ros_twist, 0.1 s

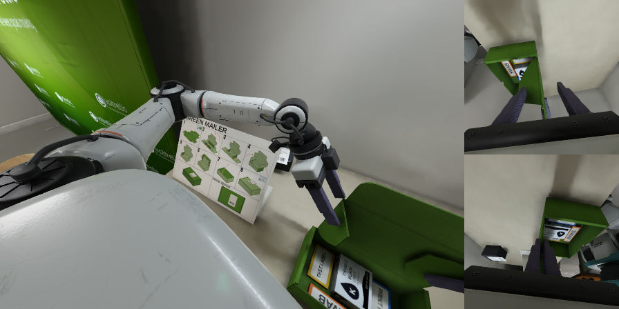R 493 -172 950, -14 63 -77, -97 -22 0, 7. L 453 39 1009, 16 -61 -77, 98 22 2, 76. Base. Head 48 42. Camera 126 62 1364, 50 55 -67, 74 -67 0

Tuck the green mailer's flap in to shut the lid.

right_twist: {linear: {x: 0.000, y: 0.000, z: 0.000}, angular: {x: 0.00, y: 0.00, z: 0.00}}
right_gripper: {position: 0.006}
left_twist: {linear: {x: 0.082, y: 0.104, z: 0.214}, angular: {x: 0.40, y: -0.28, z: 0.05}}
left_gripper: {position: 0.076}
cmd_vel: {linear: {x: 0.000, y: 0.000}, angular: {z: 0.00}}
head: {pan: 0.00, tilt: 0.00}
